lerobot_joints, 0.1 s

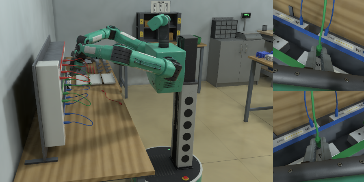R joints 117 40 -109 97 -79 56 -120, 685 -135 290, 41 34 -85, -2 93 36, 12. L joints 114 26 -105 93 -84 55 -107, 686 18 290, 42 -35 -84, 0 92 -38, 12. Torso joints 563. Base. Camera 623 1912 822, -18 -92 -33, -98 19 0
{"right_j1.pos": 116.9, "right_j2.pos": 39.5, "right_j3.pos": -108.7, "right_j4.pos": 96.8, "right_j5.pos": -78.8, "right_j6.pos": 55.9, "right_j7.pos": -120.0, "right_grip.pos": 11, "left_j1.pos": 114.2, "left_j2.pos": 26.4, "left_j3.pos": -105.2, "left_j4.pos": 92.6, "left_j5.pos": -83.5, "left_j6.pos": 55.4, "left_j7.pos": -107.3, "left_grip.pos": 11, "t1.pos": 563.2, "forward.pos": 0.0, "left.pos": 0.0, "turn_left.pos": 0.0}

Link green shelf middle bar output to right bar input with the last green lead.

{"right_j1.pos": 116.9, "right_j2.pos": 37.0, "right_j3.pos": -108.3, "right_j4.pos": 94.4, "right_j5.pos": -78.1, "right_j6.pos": 56.0, "right_j7.pos": -119.8, "right_grip.pos": 0, "left_j1.pos": 113.9, "left_j2.pos": 23.9, "left_j3.pos": -104.5, "left_j4.pos": 89.5, "left_j5.pos": -83.0, "left_j6.pos": 55.9, "left_j7.pos": -107.9, "left_grip.pos": 0, "t1.pos": 563.5, "forward.pos": 0.0, "left.pos": 0.0, "turn_left.pos": 0.0}
